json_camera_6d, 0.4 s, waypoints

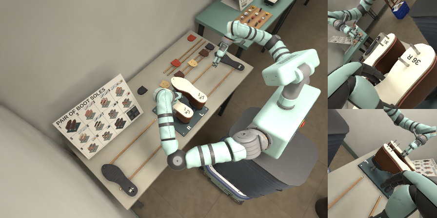R 333 -287 1244, 1 48 88, -65 67 -36, 66, tips 12 0 104, 18 79 106, 3 78 105. L 64 -30 1127, -3 45 89, -68 64 -35, 53, tips 13 -7 105, 19 -71 106, 3 -75 105. Base. Camera 1158, -1 -47 -88
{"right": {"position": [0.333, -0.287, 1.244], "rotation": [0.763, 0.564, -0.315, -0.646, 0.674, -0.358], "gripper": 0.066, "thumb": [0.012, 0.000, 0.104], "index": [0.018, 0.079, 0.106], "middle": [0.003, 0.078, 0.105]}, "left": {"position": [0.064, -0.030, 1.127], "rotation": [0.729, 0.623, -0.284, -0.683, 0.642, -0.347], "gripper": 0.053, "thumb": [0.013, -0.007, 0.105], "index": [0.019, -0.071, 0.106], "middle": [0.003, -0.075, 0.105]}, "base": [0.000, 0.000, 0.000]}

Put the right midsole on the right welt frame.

{"right": {"position": [0.333, -0.286, 1.244], "rotation": [0.763, 0.564, -0.315, -0.646, 0.674, -0.358], "gripper": 0.066, "thumb": [0.013, -0.001, 0.104], "index": [0.018, 0.078, 0.106], "middle": [0.003, 0.078, 0.105]}, "left": {"position": [0.064, -0.030, 1.127], "rotation": [0.729, 0.623, -0.283, -0.683, 0.643, -0.347], "gripper": 0.057, "thumb": [0.013, -0.005, 0.105], "index": [0.018, -0.073, 0.105], "middle": [0.003, -0.076, 0.105]}, "base": [0.000, 0.000, 0.000]}
